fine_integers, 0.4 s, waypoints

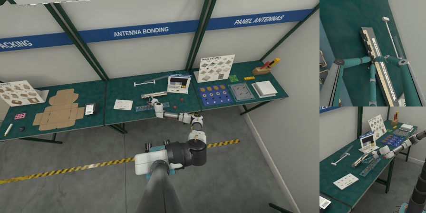R 671 -3 46, 76 23 -62, 54 -74 39, 15, tips 0 -14 199, 12 7 199, -12 7 199. Base. Camera 38 -16 1161, 41 -6 -91, -16 -99 0
67125,-301,4591,25140,10816,13275,1506,0,-1401,19922,1166,707,19949,-1218,719,19940,0,0,0

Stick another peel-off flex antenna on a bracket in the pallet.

67374,-386,3682,25280,10668,13190,1499,0,-1435,19932,1032,713,19939,-1122,640,19965,4,-33,0
